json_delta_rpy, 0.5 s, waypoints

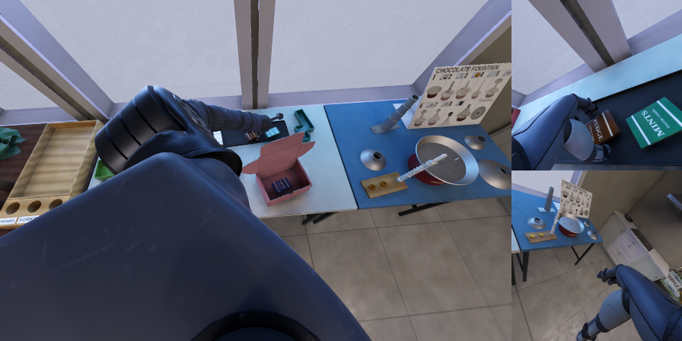R 378 -440 423, 0 0 -100, 100 0 0, 96, tips 15 -12 123, 21 106 124, 4 106 125, -13 107 122, -28 104 102. L 437 540 18, 0 0 -100, -12 -99 0, 55, tips 15 -10 125, 23 -81 125, 6 -81 125, -10 -40 66, -22 -39 60. Base. Head 54 64. Camera 86 49 806, 26 35 -90, 81 -59 0

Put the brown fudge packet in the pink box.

{"right": {"position": {"x": 0.3, "y": 0.5, "z": 0.1}}, "left": {"position": {"x": -0.8, "y": -0.5, "z": -1.8}, "rotation": {"roll": -0.1, "pitch": -0.1, "yaw": 0.3}, "grip": 0.33, "thumb": {"thumb_x": 0.7, "thumb_y": -12.4, "thumb_z": -0.9}, "index": {"index_x": 0.2, "index_y": 8.7, "index_z": 0.0}, "middle": {"middle_x": 0.1, "middle_y": 8.7, "middle_z": -0.8}, "ring": {"ring_x": 0.0, "ring_y": 0.0, "ring_z": -3.0}, "little": {"little_x": 1.0, "little_y": 0.0, "little_z": -3.0}}}
